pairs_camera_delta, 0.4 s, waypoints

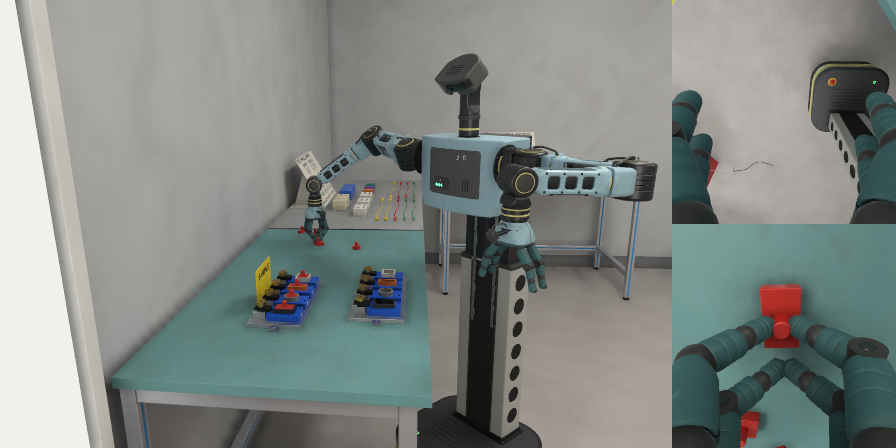R -83 54 2165, 2 97 25, -90 13 -42, 7, tips 19 -13 130, 19 10 131, -19 6 130, -19 -5 130. L 397 120 1179, 3 97 25, -60 -18 78, 112, tips 19 66 131, 19 -66 131, -19 -66 131, -19 66 131. Base. Camera 621, -3 -97 -25

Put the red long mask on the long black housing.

R: position x=+4 y=-37 z=-31 rotation rx=+0.0 ry=-1.5 rz=-0.4 grip=-7 thumb thumb_x=+0 thumb_y=+12 thumb_z=-5 index index_x=+0 index_y=-19 index_z=-10 middle middle_x=+0 middle_y=-16 middle_z=-9 ring ring_x=+0 ring_y=+16 ring_z=-9 | L: position x=+0 y=+0 z=+0 rotation rx=+0.0 ry=+0.0 rz=+0.1 | base forward=+0 left=+0 turn_left=+0.0
